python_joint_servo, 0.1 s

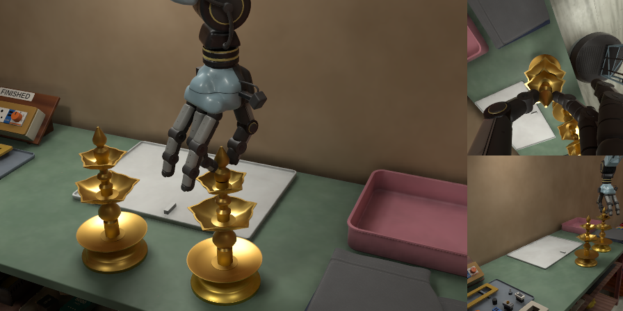R joints -47 25 -58 113 26 56 157, 620 4 283, -1 1 -100, -100 2 1, 21, tips 0 -22 176, 30 95 177, 0 22 177, -30 95 176. Torso joints 486. Base. Camera 47 -746 780, 55 69 -46, 78 -63 -2
arm.servo_j([-0.812, 0.440, -1.004, 1.974, 0.458, 0.984, 2.745])
arm.gripper.move(0.021)
arm.move_thumb(0.000, -0.022, 0.176)
arm.move_index(0.030, 0.095, 0.177)
arm.move_middle(0.000, 0.022, 0.177)
arm.move_ring(-0.030, 0.095, 0.176)
torso.move(0.486)
base.move(0.000, 0.000, 0.000)

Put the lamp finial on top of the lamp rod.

arm.servo_j([-0.834, 0.459, -1.037, 1.973, 0.479, 0.993, 2.867])
arm.gripper.move(0.006)
arm.move_thumb(0.000, -0.009, 0.171)
arm.move_index(0.030, 0.094, 0.177)
arm.move_middle(0.000, 0.001, 0.169)
